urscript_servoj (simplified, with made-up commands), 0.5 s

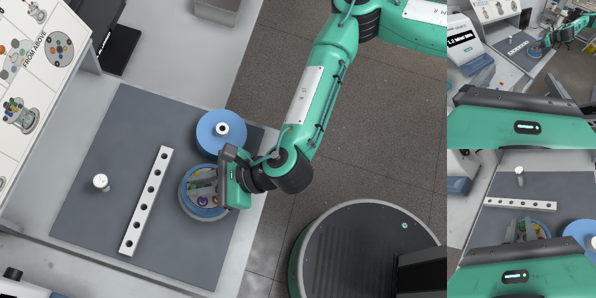R joints 71 20 -87 101 22 -73 -104, 676 25 83, 76 16 -63, 20 -98 0, 17. L joints 21 53 15 101 -73 87 -43, 560 427 268, 43 -80 -43, -88 -47 0, 110. Torso joints 691. Camera 629 253 909, 1 -36 -93, -97 -21 7
right: servoj([1.2306, 0.3554, -1.5182, 1.7594, 0.3852, -1.2719, -1.8080])
right: rq_move(215)
left: servoj([0.3670, 0.9169, 0.2649, 1.7564, -1.2759, 1.5206, -0.7565])
left: rq_move(0)
set_torso([0.691])

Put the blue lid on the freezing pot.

right: servoj([1.2607, 0.3887, -1.4990, 1.8017, 0.4367, -1.2833, -1.8373])
right: rq_move(206)
left: servoj([0.3668, 0.9169, 0.2650, 1.7574, -1.2760, 1.5203, -0.7558])
